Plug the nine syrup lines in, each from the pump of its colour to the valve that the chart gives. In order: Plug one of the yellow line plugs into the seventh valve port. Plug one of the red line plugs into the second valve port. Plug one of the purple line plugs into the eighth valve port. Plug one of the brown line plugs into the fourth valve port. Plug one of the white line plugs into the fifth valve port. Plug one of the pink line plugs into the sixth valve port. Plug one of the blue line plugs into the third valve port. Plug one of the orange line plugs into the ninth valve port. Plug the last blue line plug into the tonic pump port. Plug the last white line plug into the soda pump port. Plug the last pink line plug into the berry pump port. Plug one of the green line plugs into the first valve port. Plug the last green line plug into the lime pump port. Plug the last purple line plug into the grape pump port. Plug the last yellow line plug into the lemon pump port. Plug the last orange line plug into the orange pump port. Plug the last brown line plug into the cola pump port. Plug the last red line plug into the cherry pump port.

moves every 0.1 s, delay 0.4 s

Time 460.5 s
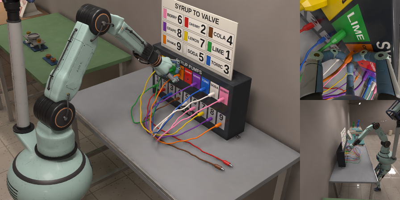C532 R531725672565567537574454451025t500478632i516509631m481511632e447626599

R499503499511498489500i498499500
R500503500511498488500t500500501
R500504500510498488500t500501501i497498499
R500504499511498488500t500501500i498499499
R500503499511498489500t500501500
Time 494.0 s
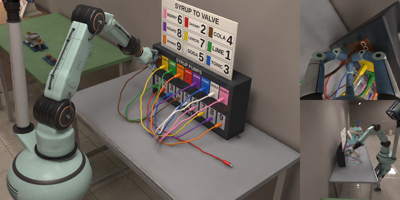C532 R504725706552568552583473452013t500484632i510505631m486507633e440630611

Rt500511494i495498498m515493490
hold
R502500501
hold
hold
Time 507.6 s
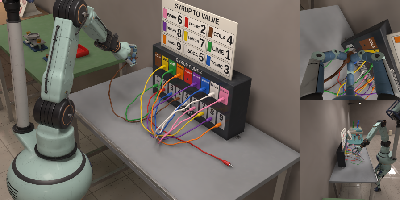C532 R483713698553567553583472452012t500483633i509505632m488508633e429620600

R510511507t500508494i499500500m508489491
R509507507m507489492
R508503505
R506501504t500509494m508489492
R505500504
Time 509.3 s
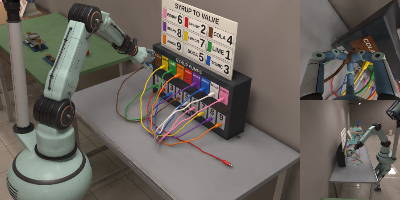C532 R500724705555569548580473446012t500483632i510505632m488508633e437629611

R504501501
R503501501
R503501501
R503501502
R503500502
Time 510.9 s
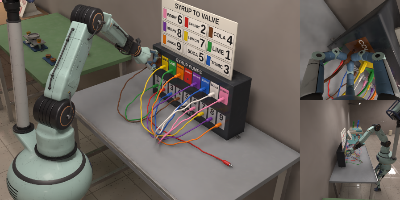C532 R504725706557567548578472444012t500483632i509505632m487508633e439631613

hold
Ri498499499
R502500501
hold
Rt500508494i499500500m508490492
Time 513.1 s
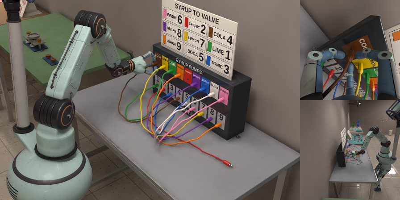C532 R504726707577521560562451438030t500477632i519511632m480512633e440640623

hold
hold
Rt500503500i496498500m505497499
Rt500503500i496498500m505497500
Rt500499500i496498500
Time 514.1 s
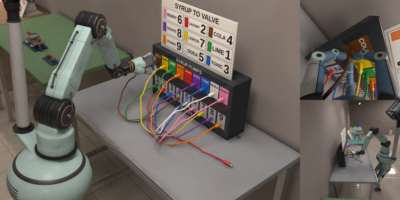C532 R504725706577520560561451438015t500482633i513507633m489506633e440640623

R504501503t500508495i489493492m509495492
R505501503t500509495i487492491m510494492
R506501504t500510494i486492490m511493491
R507502505
R507502505i487492491m511494492
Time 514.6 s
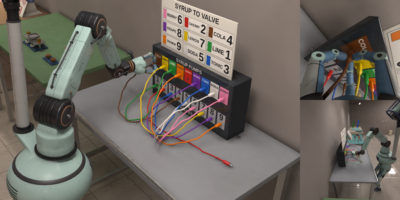C532 R505725707577520560561451438011t500483632i512507632m491505631e440641623

R507502505t500509495
hold
hold
hold
hold
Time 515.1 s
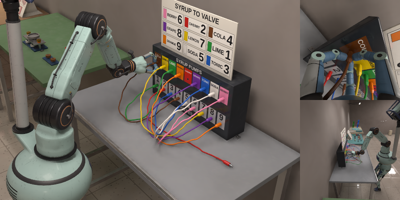C532 R506725707577520560561451438011t500484631i512507631m491505631e441641623

R501502501t500507496i490494493m509495494
R500502499t500502499i496498498m503498498
R500502499t500499500i501500500m499500500
R500500499t500497500i502501500m497501500
R498496499t500495500i504503500m495502500
R496491497t500493500i506504500m490505500
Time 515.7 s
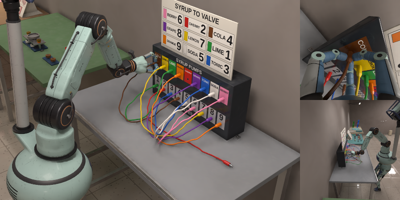C532 R506725708577520560561451438011t500484631i512507632m491506631e441641623

R493485495t500493501
R490480492t500499501i503502501m494504501
R484477488m496503501
R483476482500501501500
R499483472498505502500m499500501
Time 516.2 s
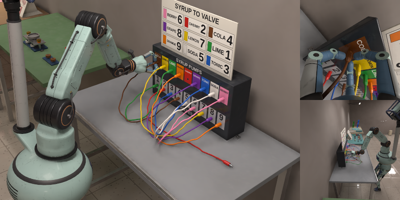C532 R505723707577520560561451438025t500477632i517510632m484509631e439638621

R517490462497510504500m501500500
R526495457497512506500m501499500
R526497457497512506500
R526498456497512506500
R526499456497512506500
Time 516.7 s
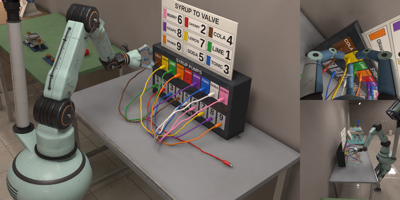C532 R501712696580523556559451436030t500477633i519512633m479512633e435627610

R527500456497512506500
R527500456497512506500
R527499456498512507500
R526499456498512507500
R526499457498512506500
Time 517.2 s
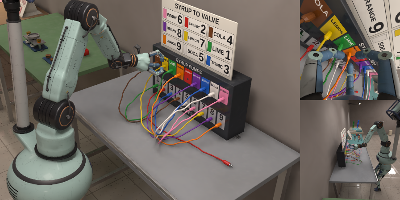C532 R516711671587535536549453426030t500477633i519512633m480511632e436622599

R527499456499512506500
R527499456499512507500
R527499456499512507500
R526499456500512506500
R527499456500512506500
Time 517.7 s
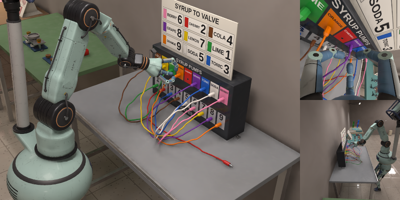C532 R530712646587546515538456419030t500477633i519512633m480511632e438619590

R527499457500512506500
R527499457500512506500
R527499456500512507500
R527500455501512507500
R527500456501511506500
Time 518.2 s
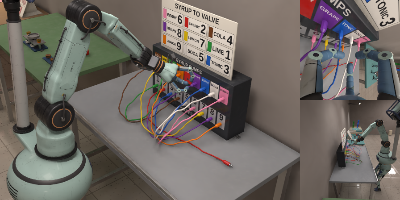C532 R545711622582557496524460412030t500477633i519512633m480511632e442618584

R527499456501511506500
R528500456502512506500
R527504458502512506500
R524517461502513506500
R520530468503513506500
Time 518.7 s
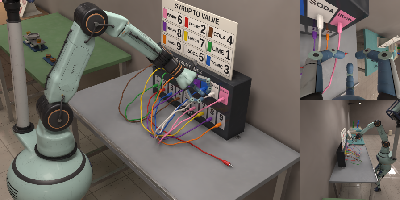C532 R560712597572567481509463408030t500477633i519512633m480511632e450620580

R517540475503512506500
R513545481503511505500
R509548487504512505500
R506550492504512505500
R504550496503510504500
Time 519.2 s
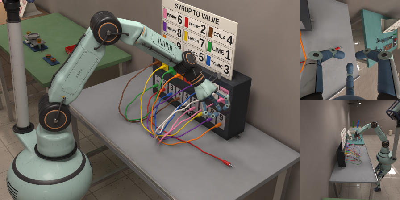C532 R572721576557576469491468406030t500477633i519512633m480511632e466630577

R502549499503507503500
R500544500502504502500
R500534500
R500525500
R500518500
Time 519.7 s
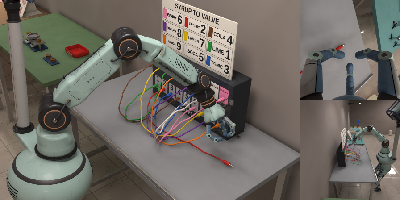C532 R575748570542583464475472407030t500477633i519512633m480511632e481646579

R499514501
R500509501
R500505500
hold
hold
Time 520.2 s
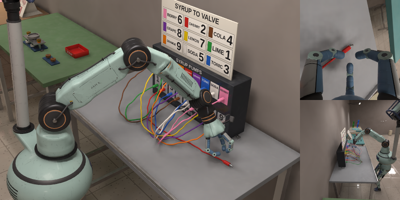C532 R575764570540584464473473408030t500477633i519512633m480511632e486654580

R503504498500502500500
R506509495500504500500
R508512494500504500500
R507511495500503500500
R505510496500502500500
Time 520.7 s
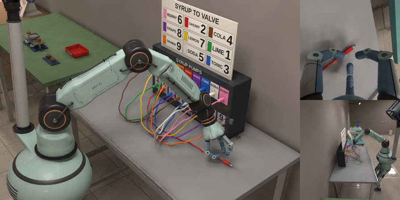C532 R576766570541584464473473408030t500477633i519512633m480511632e487655580

R503509498500502500500
R502507499
R501506500
R500505500
R500504500
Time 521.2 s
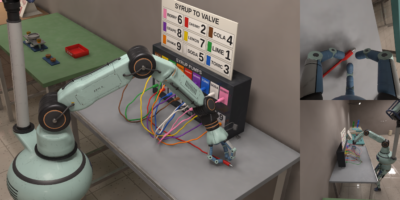C532 R579772568538584461467473409030t500477633i519512633m480511632e491662579

hold
hold
hold
R500500501t500505500i496497500m504498500
hold
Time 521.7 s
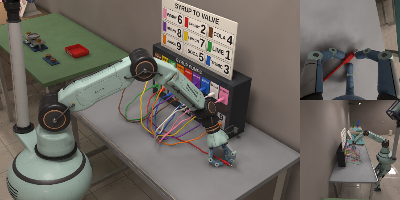C532 R579774568538584461466473410029t500477633i519512633m480511632e492664580

Ri496497500m504498500
R500502500t500504500i496497500m504498500
Ri496497500m504498500
R499503500t500504500i499500500m504498500
R500504500t500500499i498499499m501499499
R500505500t500501498i495497497m503497497
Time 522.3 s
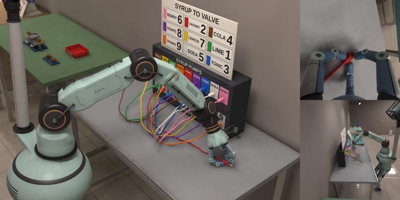C532 R579774568538584461467473410020t500482633i515509633m484509632e492664580

Rt500501498i494496497m503497497
Ri495496498
hold
hold
R499498500494500495500i497498499
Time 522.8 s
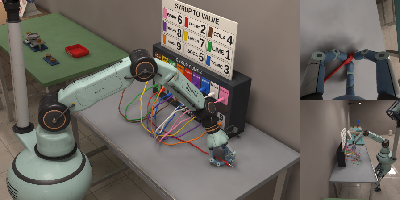C532 R579775568538584461466473410017t500484632i515509632m486508632e492664580

R498491501488500490500
R498486502487501487500t500503498i498500500m504497497
R498484501486501486500t500504498i498500500m505496497
R498484501486499486500t500505498i498499500m506495496
R498482501487497487500i497498500m506494496
R496477502491492489500t500506497i497498499m507493495
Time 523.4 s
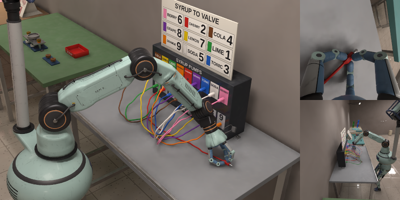C532 R579772568546575452464467413014t500484632i512506630m487508632e490663584

R493473502495487492500t500506496m507492494
R491471501499484495500t500507495i497498498m508492493
R490471501501482496500i498499499m507491493
R491472502501481497500
R491472503501481497500t500508495i498499499m508490492
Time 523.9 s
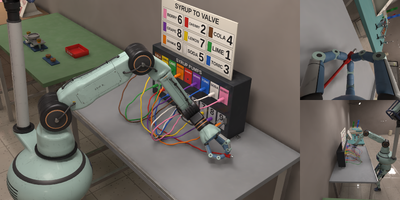C532 R578760569566551445462459417012t500484632i510505631m487509632e486657587

R491472503501481497500t500509494i497498499m509489491
R491474504502482498500t500510493i496498498m510488489
R491474506503482498500
R490475507503481498500i497498499
R490477508503481498500m510488489
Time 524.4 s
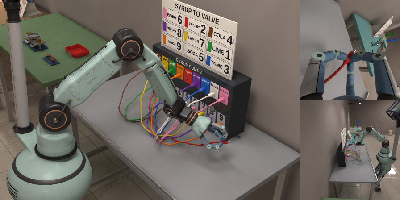C532 R573744571584546472490462408012t500484633i509505630m487509632e476639579

R490476510503481498500
R489478512504481498500i498499500m510487489
R489479514504481499500
R489480515504481499500i499499501
R489481516505481499500
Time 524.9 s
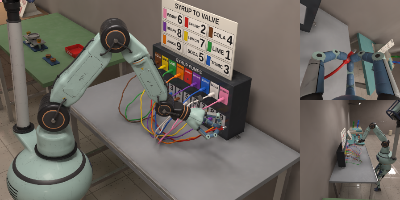C532 R568731576590544505521467408011t500484633i508505629m487508632e465628570

R489482518505481500500
R488483521505480501500i500500501m510487488
R487484524505480501500
R486486526505481501500t500511492i501500502
R485489528505481502500
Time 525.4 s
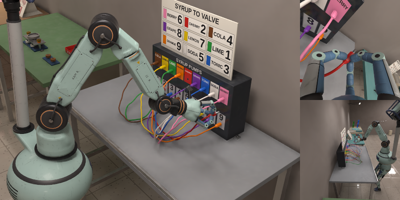C532 R561720585583540538551474418011t500484633i508504629m487508632e458623564

R485492529504482503500
R486494530503484503500
R485496531503486504500
R486497531503488504500
R487497530501490503500
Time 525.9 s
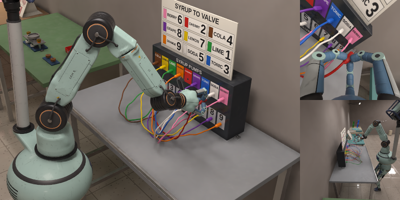C532 R551713600563538568577483438012t500484633i508504630m487508632e457622563

R488498529500492503500t500508494i502501502m508490492
R488499528500494503500
R488499529499496503500
R489500528498498503500t500509493
R489501527497500503500
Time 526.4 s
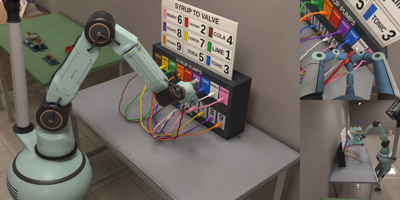C532 R543711617544539581589490456012t500484633i509504631m487508632e457622567

R490502526496501503500
R490504525496502503500
R491506525495503503500
R491507525494504504500
R491509524494506504500i499500500m508489491
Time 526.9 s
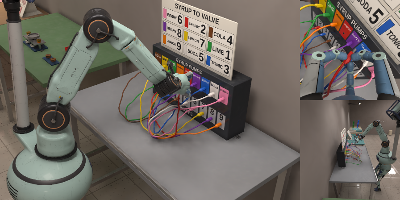C532 R537711632538545581592494461013t500484632i511505632m487508632e453620573

R491511522493507504500t500509493i497500499m509488490
R492512522492508504500t500510493i496499498m510487489
R494511521493508504500
R495512520493507504500
R500511516495505502500
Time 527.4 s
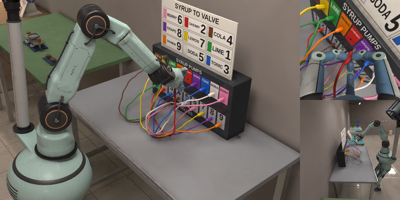C532 R532716645540555573589496454013t500484632i511505632m487509632e449619579

R505510512498503501500
R508507509t500507495i500500501m507490492
R508505507m507489492
R507502506t500509494m508489491
R505501504t500508495m508489492
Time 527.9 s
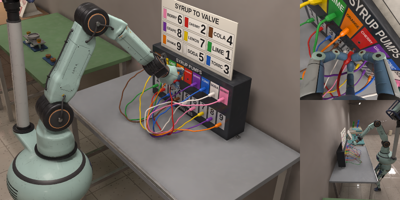C532 R530722655545565561583494445013t500484632i510506631m487509632e449621585

R504500503
R503499503
R502499502
hold
R500500500
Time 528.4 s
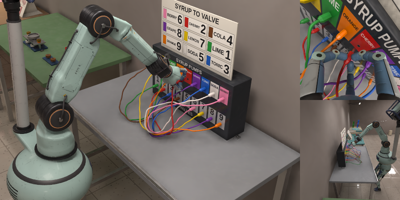C532 R534724658545566561583495444013t500484632i511506632m488509632e452624587

hold
hold
hold
hold
hold
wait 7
